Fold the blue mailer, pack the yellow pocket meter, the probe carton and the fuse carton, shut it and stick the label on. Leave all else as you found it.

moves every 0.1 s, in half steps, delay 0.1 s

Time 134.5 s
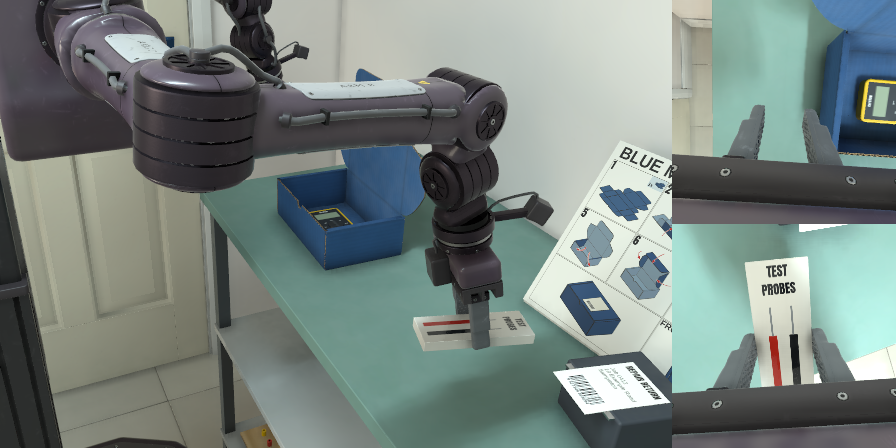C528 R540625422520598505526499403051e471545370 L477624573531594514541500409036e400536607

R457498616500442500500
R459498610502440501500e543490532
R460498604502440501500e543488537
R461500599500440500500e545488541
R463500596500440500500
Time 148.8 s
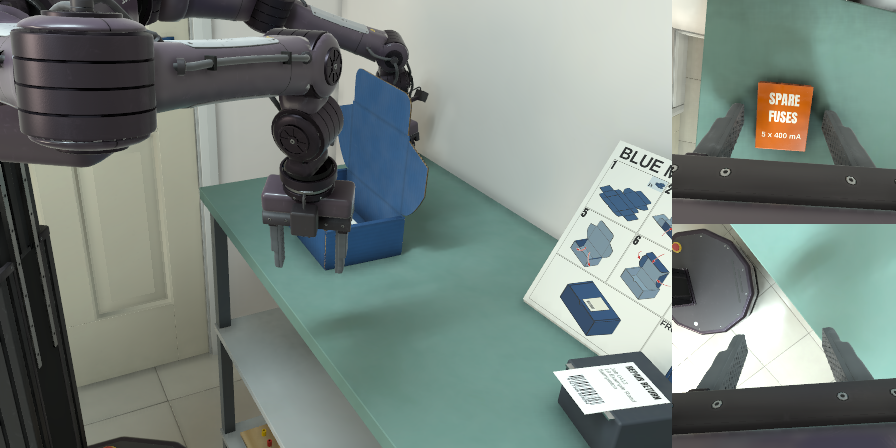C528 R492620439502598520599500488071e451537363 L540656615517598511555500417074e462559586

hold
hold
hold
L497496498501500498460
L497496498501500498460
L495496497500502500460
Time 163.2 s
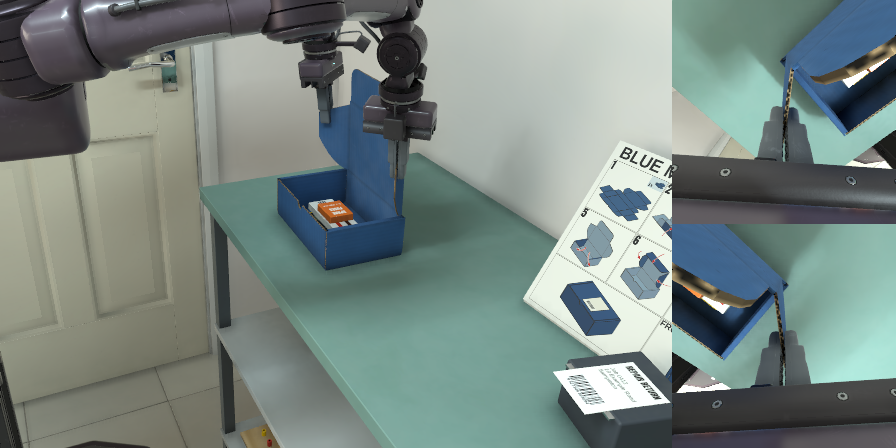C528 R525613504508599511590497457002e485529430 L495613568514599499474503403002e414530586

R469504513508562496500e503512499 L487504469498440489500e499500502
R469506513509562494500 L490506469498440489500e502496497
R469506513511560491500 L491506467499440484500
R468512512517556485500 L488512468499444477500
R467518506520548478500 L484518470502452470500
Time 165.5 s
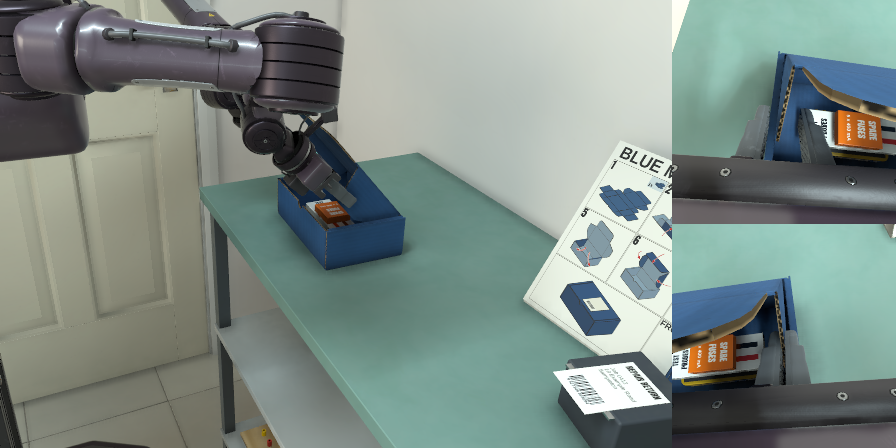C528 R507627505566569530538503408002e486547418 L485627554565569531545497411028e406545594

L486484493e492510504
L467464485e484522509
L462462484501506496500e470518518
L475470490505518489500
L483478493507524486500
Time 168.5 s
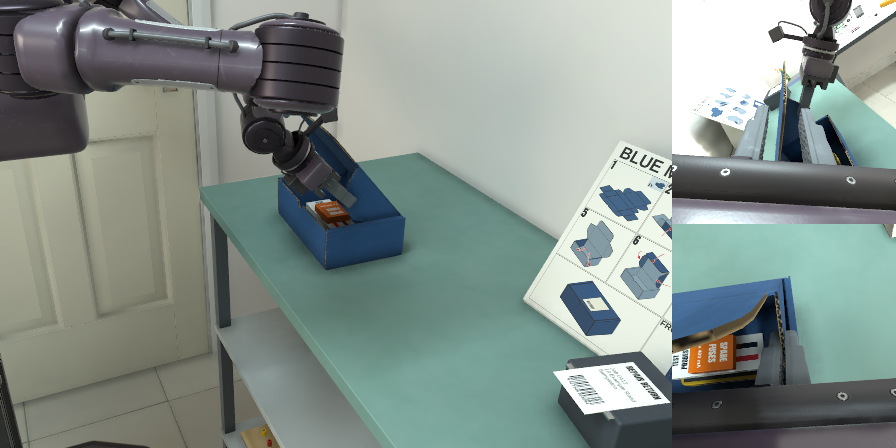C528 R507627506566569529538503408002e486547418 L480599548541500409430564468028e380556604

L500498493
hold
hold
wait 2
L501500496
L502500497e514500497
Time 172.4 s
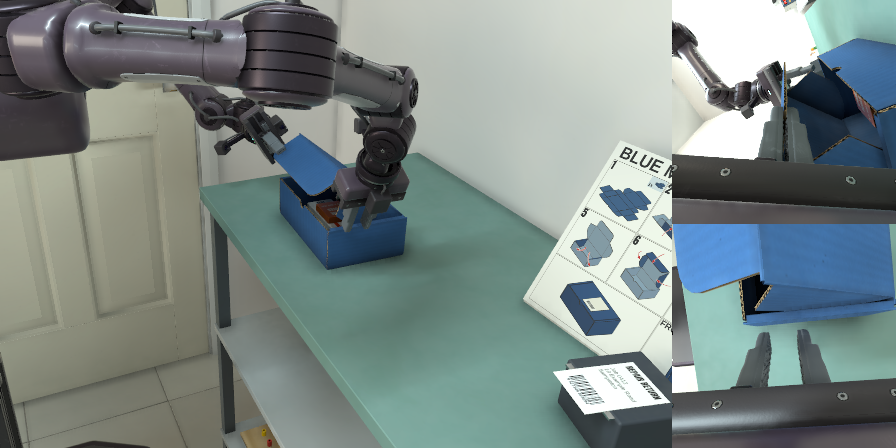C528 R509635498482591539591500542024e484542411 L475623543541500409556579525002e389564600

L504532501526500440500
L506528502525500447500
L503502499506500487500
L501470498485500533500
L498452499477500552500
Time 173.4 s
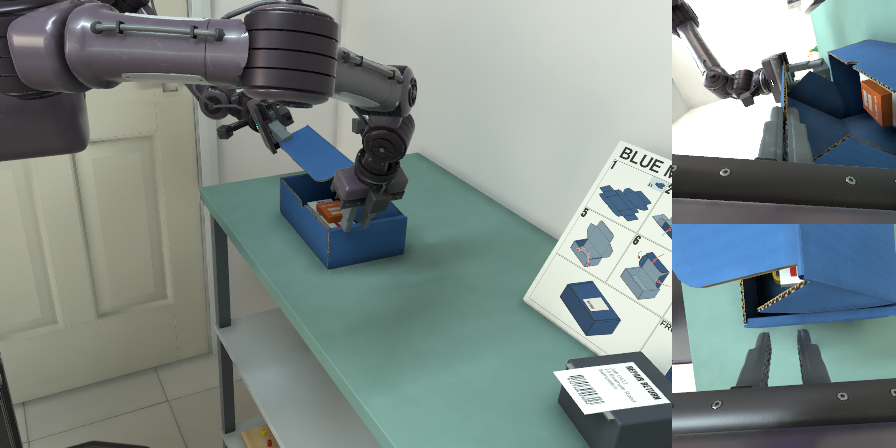C528 R509635498483591539591500542024e484542410 L479612545542501409524596512002e385560602

L515452506473500557500e496492502
L517456507474500552500e497500501
L511472505485500533500
R498500499 L502488501
hold
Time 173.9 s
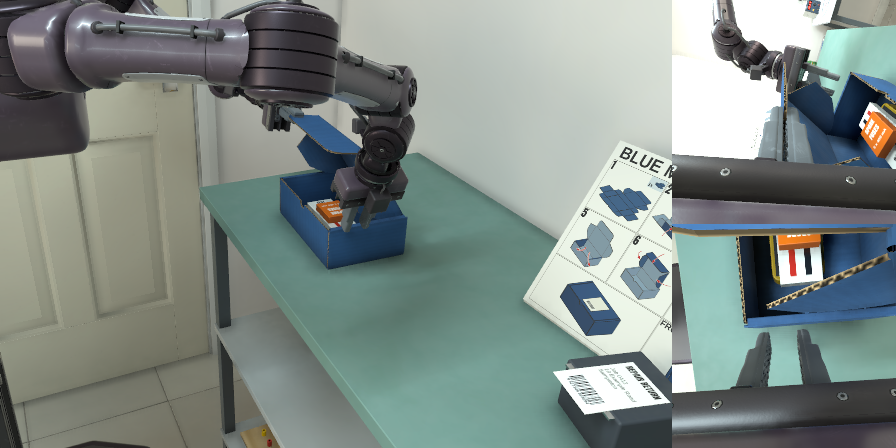C528 R509635498483591539591500542024e484542410 L482604546541500409487599494002e383558603

hold
hold
hold
R498498499
R501498498
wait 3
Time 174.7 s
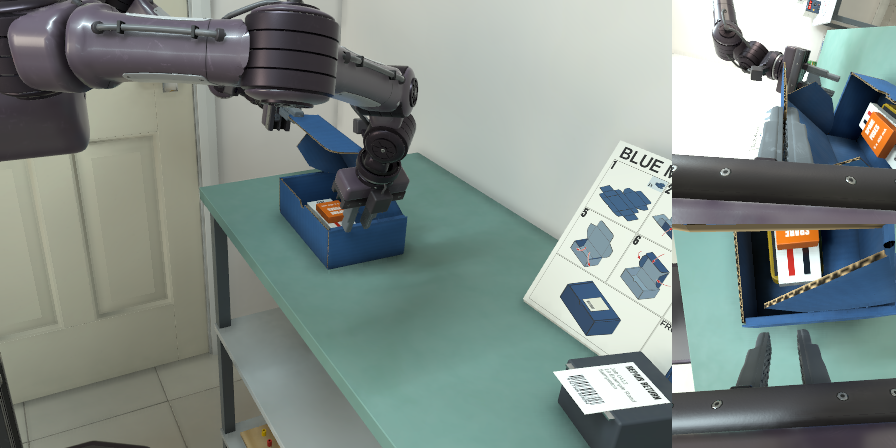C528 R509635498483591539591500542024e484542411 L482604546542500409487599495002e383558603

R497500501500500500526 L497496498498500499540
L495496504498500499540
R497500501 L484496530500500500540
R497500501 L474490555501498503540
R496502499 L489470544506486519540
R496502499 L512448518511472537540
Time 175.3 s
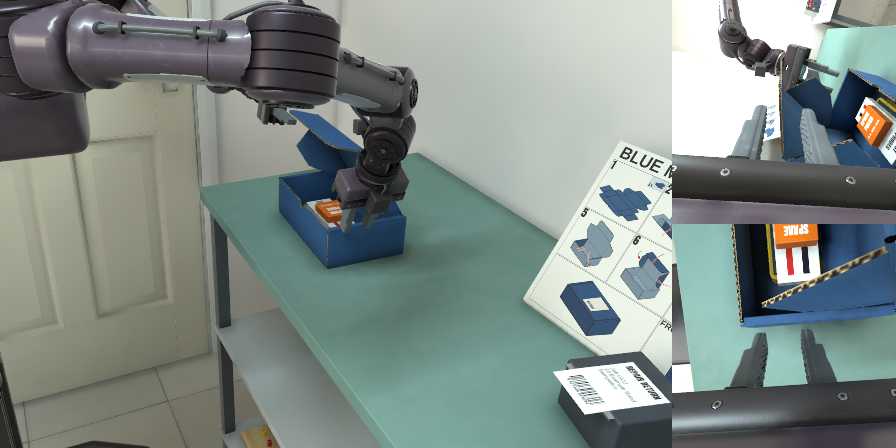C528 R509636499483591539591500542050e485542411 L480599556548507413477597495053e377553605

R497500498 L523444494513464548529
R498500499 L525454481513462555500e462446503
L525460478516462557500
R498502499 L522466481516460557500
L522472479518460556500
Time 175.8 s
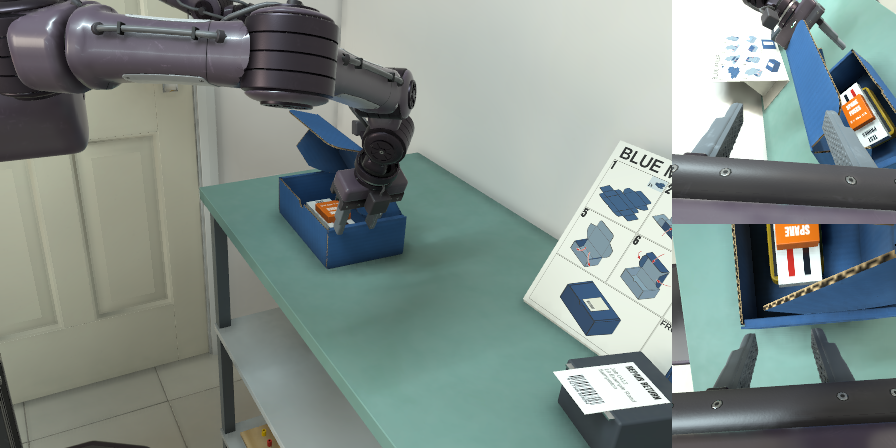C528 R509636499483591539591500542050e485543412 L487587551562548438433574489075e368537606

L523482474518460556500
R498498499 L524494465518460556500
L521508459516460557500
L520516453516458557500
L521520449516460555500e631438415
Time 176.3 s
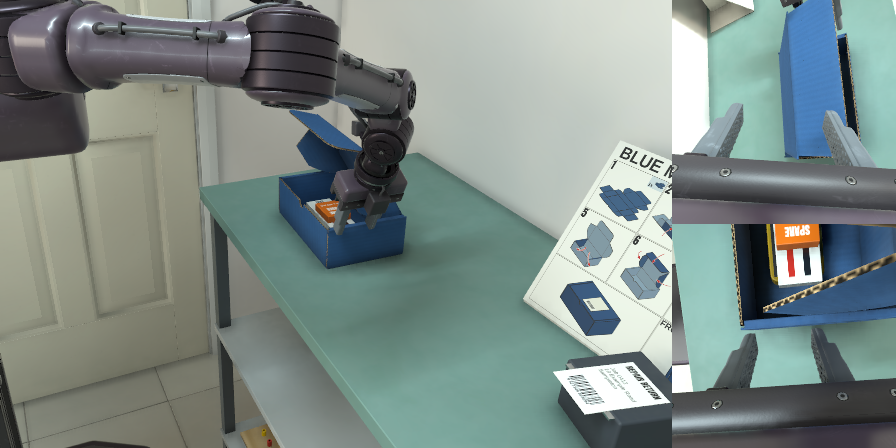C528 R509636499483591539591500542050e485543412 L493588543547582467412538470075e392520596

L525520439513466545500e624454404
L529520433510474536500e610478403
L528518434506486519500e583498421
L524514444e553506447
L513508470500500500500
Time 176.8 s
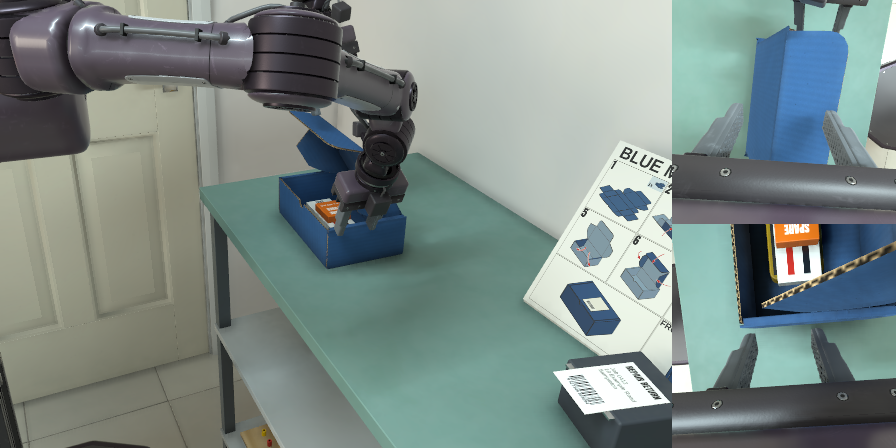C528 R509636499482590539591500542050e485543412 L502594524528594481413517454075e417514575

hold
hold
hold
hold
hold
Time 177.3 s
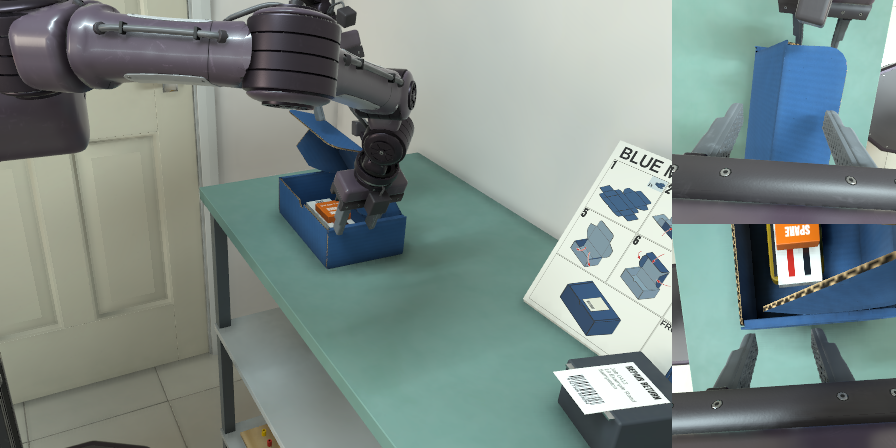C528 R509636499483591539591500542050e485543412 L503594525528594481413517454075e418514574

hold
L496498502
hold
hold
hold
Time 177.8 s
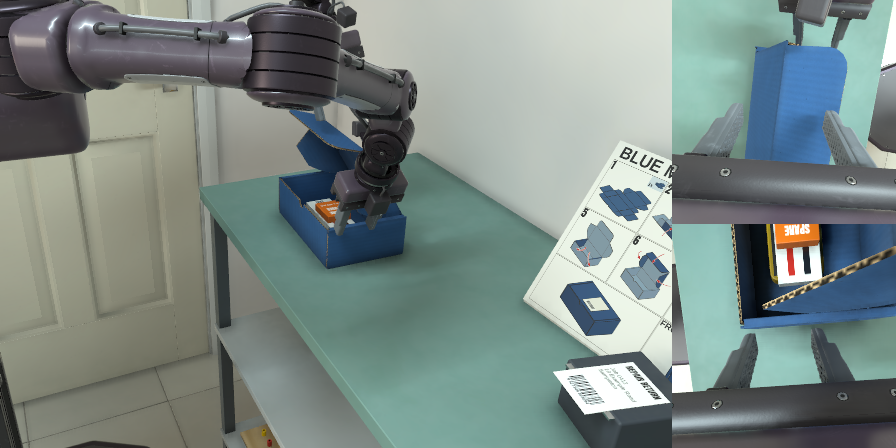C528 R509636499483591539591500542050e485543412 L503594525528594481413517454075e418514574

R498500511 L495516504
R498504518 L492532504
R498506513 L489536502
R498506506 L487532498
R497506501 L483534496
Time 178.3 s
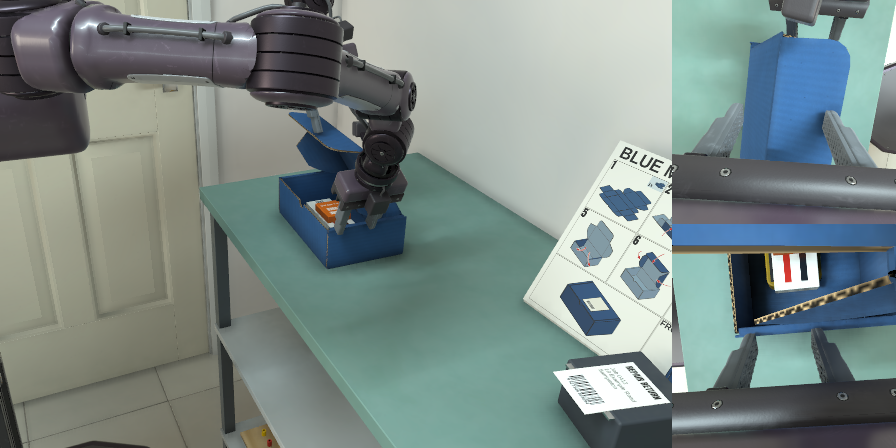C528 R509638502482591539591500542050e485544414 L501601525528594481413516454075e418518576

R496508499 L485534494
R496508499 L488534497
R496512499 L493536500
L497538501e509516497
L501538503e512516494
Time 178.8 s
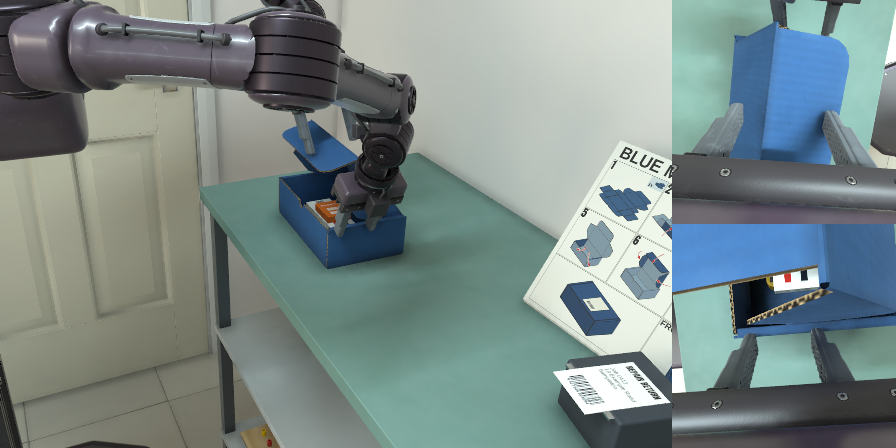C528 R509638501482590540591500542050e485544414 L499612524528594481413516454075e420522577

L507536505e511518495
Re502498511 L510536507499500502500
L508534506497502505500
L505534503496504509500
L503534502497504508500
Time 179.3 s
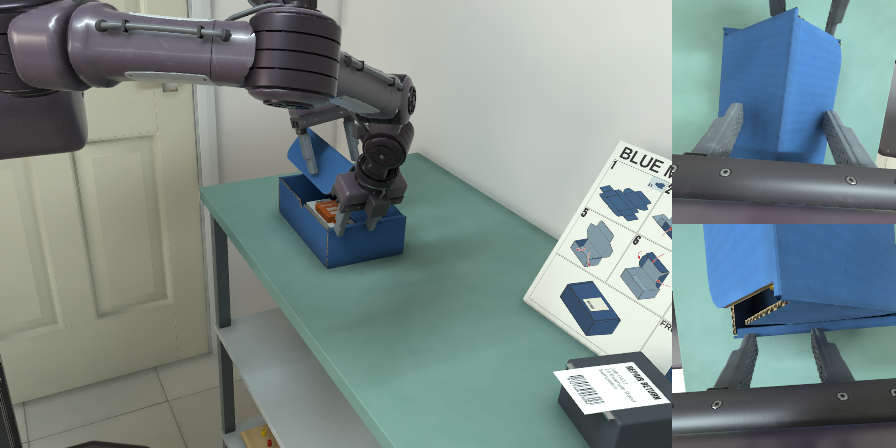C528 R509638502482590540591500542050e485544415 L500622524522595478411510456076e424527575

L503532502
L501532503503498495500
L498532503505496489500
L493534503506496485500
L488532499507494486500
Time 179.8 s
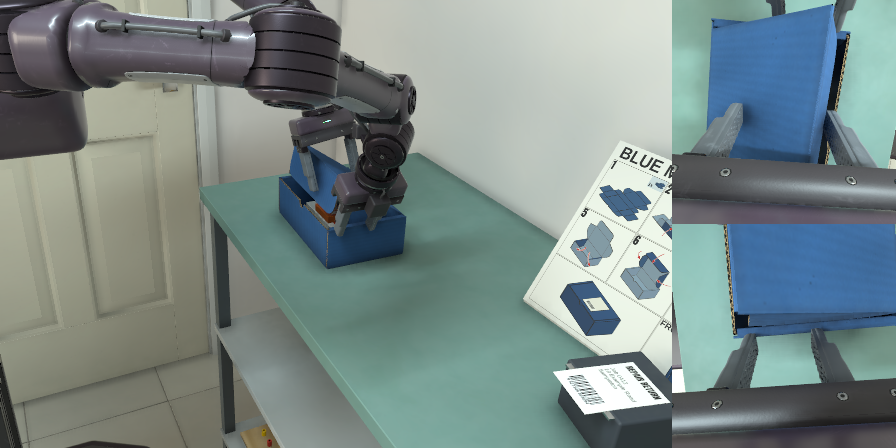C528 R509638502482590540591500542050e485544415 L500629524529594481413517455076e424532576

L483528496501498498500
L482524495494502513500
L485520494490506525500
L486516493488510528500
L486516493487508525500
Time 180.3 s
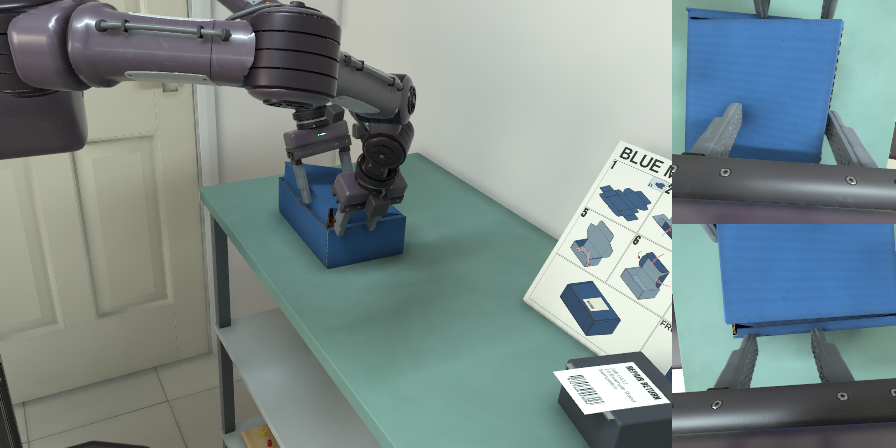C528 R509638502482590540591500542050e486544415 L497634523517595476410505457076e426535574

L484520491491506520500
L487518494494504513500
L491514496
L494508498
hold
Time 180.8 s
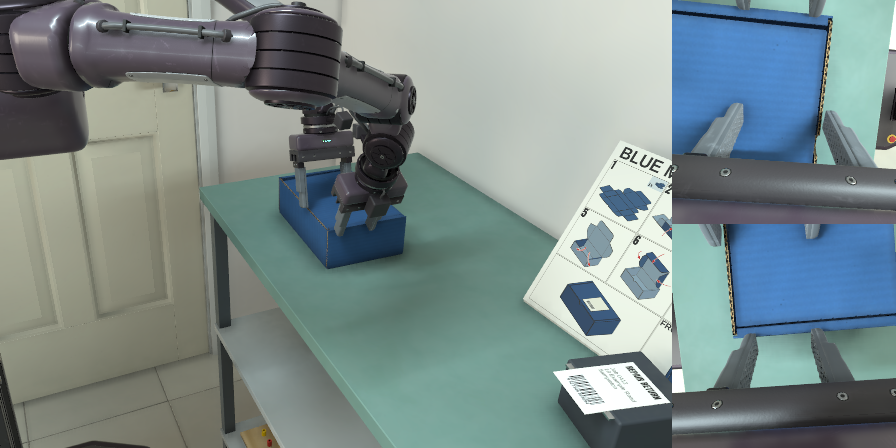C528 R509638502482590540591500542050e485544415 L496637523510596472409498459075e428538572

hold
R497500498497500501485 L494496498
R496486495 L494482498
R501458484499500497500 L497458505e496474499
R511434466502500494500 L499438519e489462505
R525444432503502488500 L503438546497500498500
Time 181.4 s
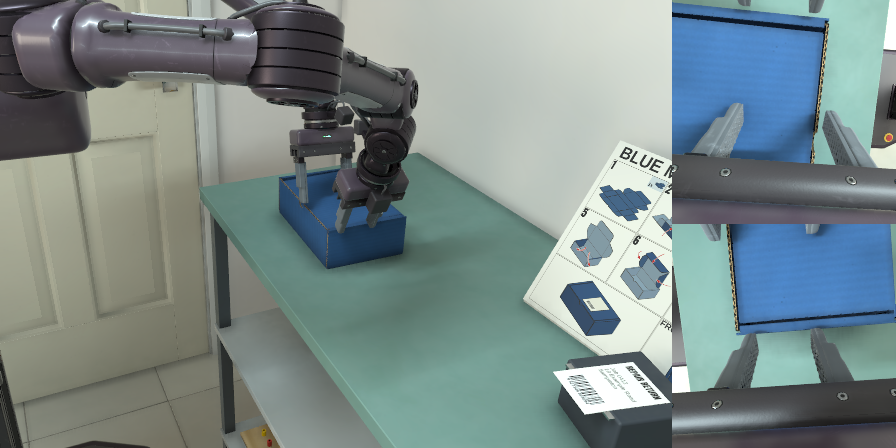C528 R510633499483590539591499542036e484540409 L497631524509596472409497459075e426532574

R538468405506502480500 L511448573495500494500
R546486394509502477500e459494408 L517468589493498493500
R550492391512504472500 L518486587492498494500
R549494393513504467500 L511510568493500495500
R549494390514504466500 L507524543498500496500
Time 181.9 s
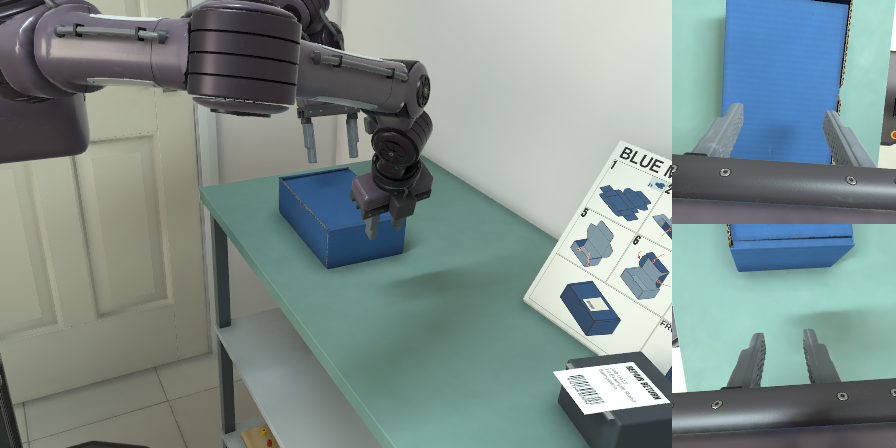C528 R523626472504588547589475538035e470540382 L501622544514593467409499458075e418531582

R550490391516504462500 L501520520
R550490391514504461500
R550490391516506460500
R550490391516506460500
R550488391516504460500
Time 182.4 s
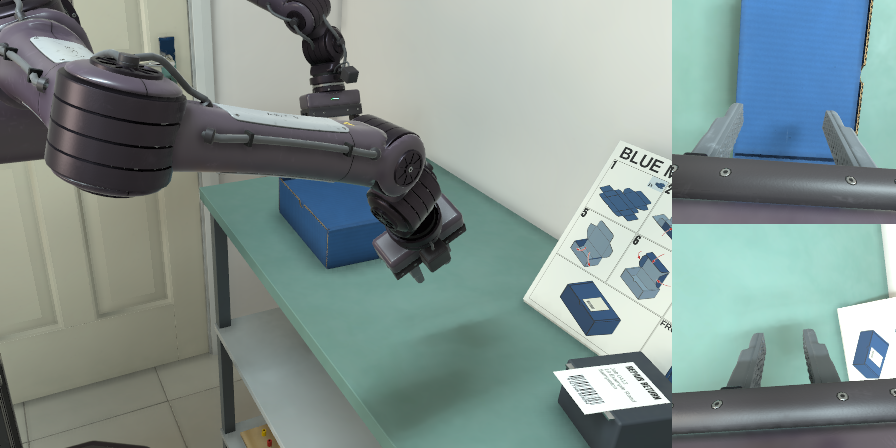C528 R539623438540570559573437527035e447548363 L501625548515593466409500458075e418533582

R550486391517504461500
R549488390516506462500
R548488387514506466500
R548488387513506467500
R548492395512506469500
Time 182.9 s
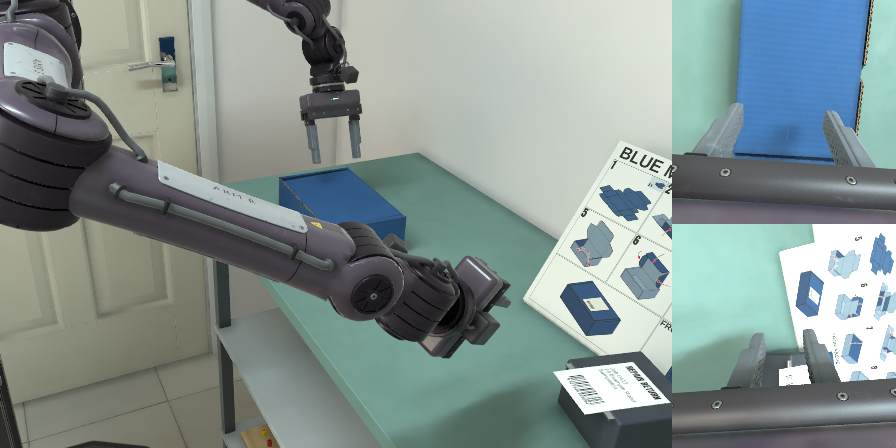C528 R552621409561546565550415514035e442550360 L501625548515593466409500458075e418533582

R539510422509504477500
R531526455506502485500e580528550
R529532472505502489500e575556556
R523542484504500491500e557582561
R518550502e540600562
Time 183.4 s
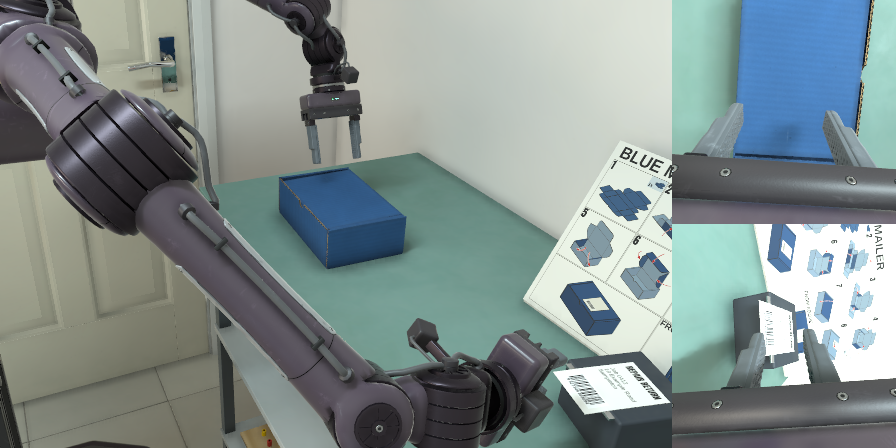C528 R564628392568531566534406508035e459560372 L502625548515593466409500458075e418533582

R508542506e520582548
R501516503e507542525
R496498499
hold
hold
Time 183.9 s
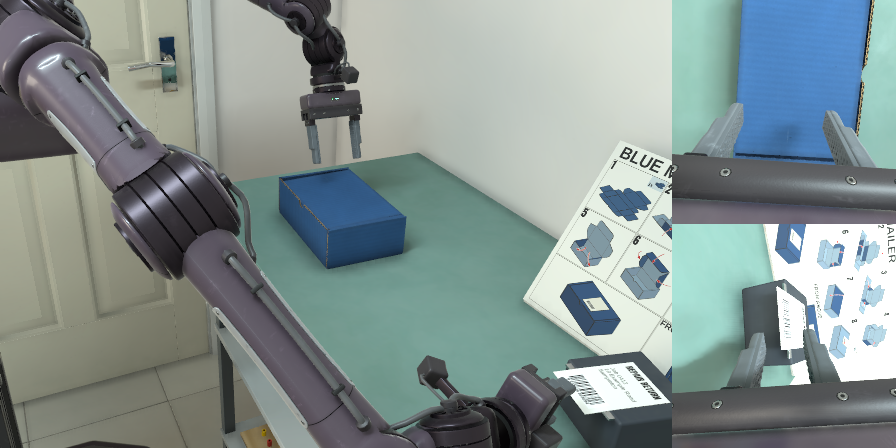C528 R565634392569530566534406507035e461570378 L501625548515593466409500458075e418533582

hold
R497496505
R495494507
R495494507
hold
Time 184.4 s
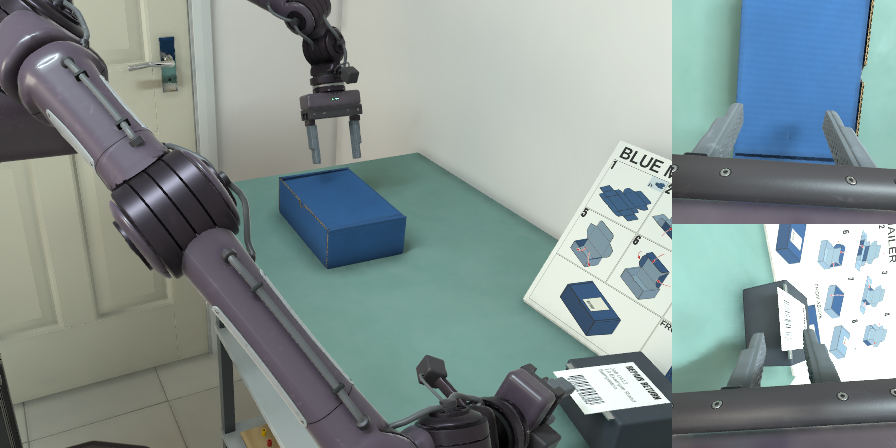C528 R565634393569530566533406507035e461569377 L501625548515593466409500458075e419533582

hold
R501498506 L496498502498500499460
R505498511 L497498501498500499460
R505500513 L497500501500500500460
R506500512
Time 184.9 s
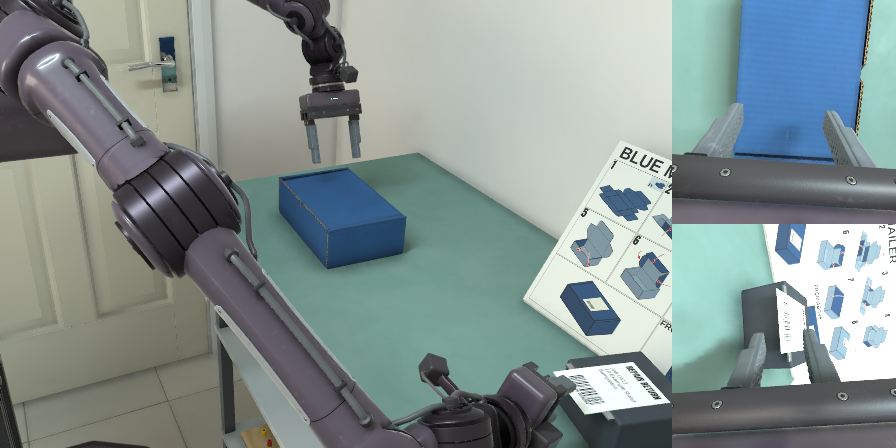C528 R566634394569530566533406508035e462570379 L501625548516593466409500458075e418533582

R505502511
R506500512 L497498501500500500460
R510500517 L496498502500500500472
R512502518 L496498502
R512504521
